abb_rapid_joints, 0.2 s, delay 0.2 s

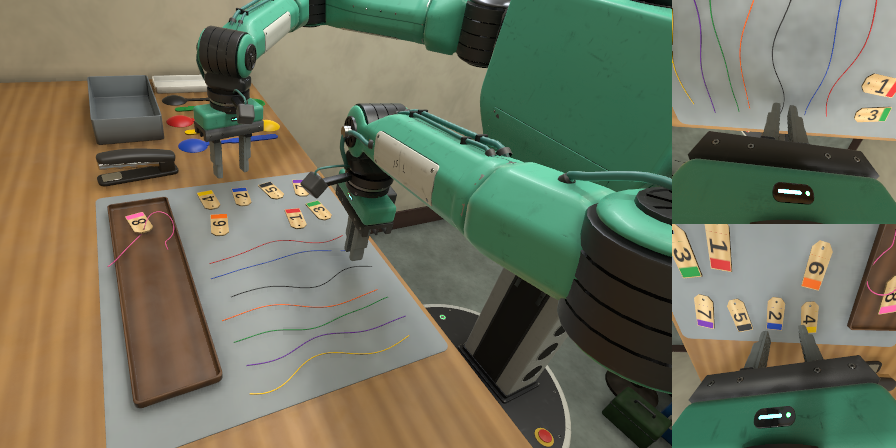R joints 84 58 -91 107 86 -85 128, 560 -312 63, 0 2 -100, 98 19 0, 42. L joints 91 12 -102 111 86 -78 92, 434 -49 44, 0 -1 -100, -12 -99 1, 12. Torso joints 571. Base. Camera 746 374 483, -43 -67 -60, -88 45 13
T_ROB_R: MoveAbsJ [84.4,58.0,-91.1,106.6,86.0,-84.5,127.8], vmax, fine, tool0;
T_ROB_R: g_MoveTo 42.0;
T_ROB_L: MoveAbsJ [90.6,12.2,-102.2,110.5,86.1,-77.9,91.7], vmax, fine, tool0;
T_ROB_L: g_MoveTo 12.0;
Set_torso [570.7];
Set_base [0.0,0.0,0.0];

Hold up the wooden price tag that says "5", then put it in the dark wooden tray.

T_ROB_R: MoveAbsJ [83.6,64.5,-94.3,118.3,82.5,-82.7,132.8], vmax, fine, tool0;
T_ROB_L: MoveAbsJ [90.7,12.2,-102.1,110.5,86.3,-78.0,91.7], vmax, fine, tool0;
Set_torso [569.4];
